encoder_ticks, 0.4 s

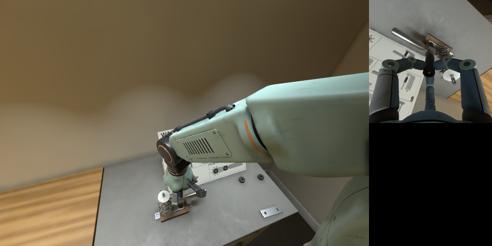R joints -24 -2 130 -6 44 -62, 292 128 1019, 2 -1 -100, -1 100 -1, 16, tips 0 -18 132, 14 6 132, -13 6 132. Torso joints 273. Base. Camera 55 184 1534, 74 -24 -63, -30 -95 0
1770,2020,3531,1975,2552,1346,16,0,-18,132,14,6,132,-13,6,132,273,0,0,2048

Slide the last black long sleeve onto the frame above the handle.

1772,2037,3542,1972,2523,1350,2,0,-17,132,13,6,132,-12,6,132,273,0,0,2048
